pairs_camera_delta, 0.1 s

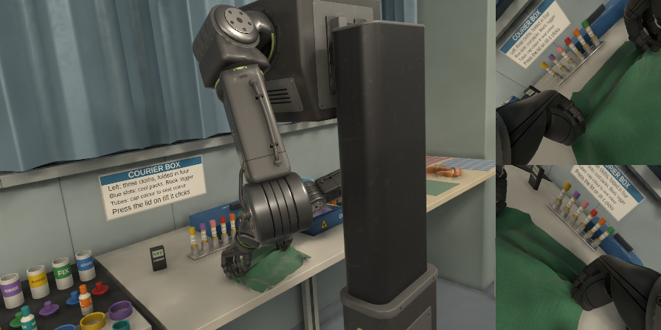R 110 252 1097, 8 98 20, -66 -11 75, 0, tips 15 37 101, 17 50 105, 3 49 104, -11 46 102, -23 47 92. L -16 290 971, 9 97 22, 63 12 -77, 0, tips 14 -38 101, 18 -50 104, 3 -49 104, -11 -46 103, -23 -48 92. Base. Camera 473, -10 -98 -19

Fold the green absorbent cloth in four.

R: position x=+0 y=+1 z=+0 grip=+1 thumb thumb_x=+0 thumb_y=+11 thumb_z=-5 index index_x=+0 index_y=-11 index_z=-4 middle middle_x=+0 middle_y=-4 middle_z=-2 ring ring_x=+0 ring_y=+0 ring_z=+0 little little_x=+0 little_y=+0 little_z=+0 | L: position x=+2 y=+4 z=-2 rotation rx=-0.6 ry=+0.0 rz=+0.0 thumb thumb_x=+1 thumb_y=-10 thumb_z=-4 index index_x=-1 index_y=+10 index_z=-3 middle middle_x=+0 middle_y=+2 middle_z=-1 ring ring_x=+0 ring_y=+0 ring_z=+0 little little_x=+0 little_y=+0 little_z=+0 | base forward=+0 left=+0 turn_left=+0.0
